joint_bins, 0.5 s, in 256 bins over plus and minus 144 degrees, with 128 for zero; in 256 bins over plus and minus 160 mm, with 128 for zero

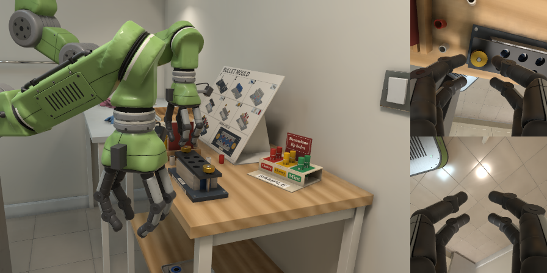R joints 11 19 -5 103 109 161 110, 494 -276 74, 0 0 -100, 98 -21 0, 28, tips 18 -22 147, 18 22 147, -18 22 147, -18 -22 147. L joints -11 -12 63 58 127 139 -92, 495 118 102, 0 0 -100, 65 -76 0, 34, tips 18 25 146, 18 -25 146, -18 -25 146, -18 25 146. Torso joints 826. Base. Camera 649 -741 346, -11 96 -26, 99 12 4

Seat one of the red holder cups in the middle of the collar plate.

128 128 128 128 128 128 128 58 128 128 128 128 128 128 128 128 128 128 128 128 137 142 117 120 134 119 127 31 128 124 127 128 133 127 128 133 127 128 123 127 128 128 128 128
